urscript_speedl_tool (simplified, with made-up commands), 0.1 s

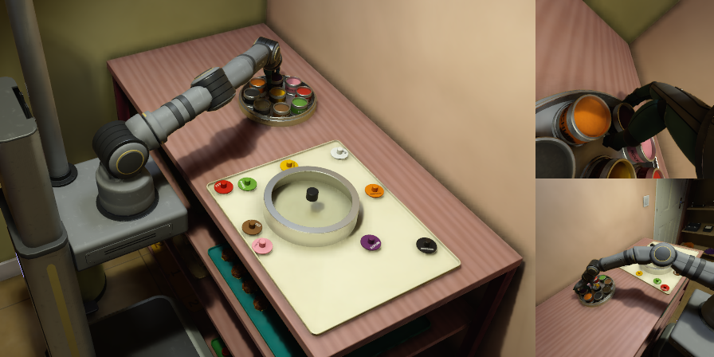R 69 1104 1663, 11 99 8, 18 -10 98, 59, tips 13 4 105, 17 73 106, 3 79 105. Base. Camera 1141, 3 67 74, 100 -5 0

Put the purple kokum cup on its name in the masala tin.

speedl(in_tool([-0.005, -0.021, -0.090, 0.03, -0.04, 0.22]), a=5)
rq_move(45)
set_thumb([0.000, 0.000, 0.000])
set_index([0.010, 0.012, -0.007])
set_middle([0.000, 0.000, 0.000])
set_base([0.000, 0.000, 0.00])
